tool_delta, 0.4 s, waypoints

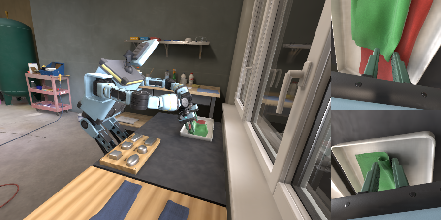R 212 451 1012, 41 90 -13, -86 43 28, 24. L 275 449 1223, 43 89 -13, -85 45 29, 24. Base. Camera 488, 2 30 96, 100 -7 0

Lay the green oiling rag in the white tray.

R500506451491500500536 L499505452490500499536 B500500500
